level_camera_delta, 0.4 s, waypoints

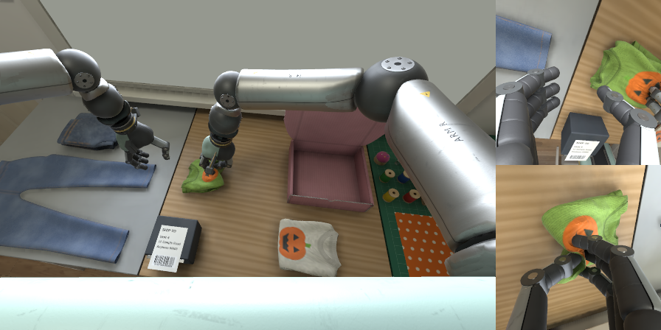R -105 610 386, -23 97 4, -96 -23 16, 0, tips 0 -5 141, 23 1 143, 0 13 147, -23 2 143. L -287 571 391, 13 99 2, 98 -13 14, 50, tips 0 35 145, 23 -33 147, 0 -33 147, -23 -33 147. Base. Head 0 57. Camera 703, 0 84 54, 100 0 0

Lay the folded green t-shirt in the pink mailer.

R600381511497500490500t500512493i500498499m500486495r500497499 L500500500500500500501t500500500i500500500m500500500 B500500500
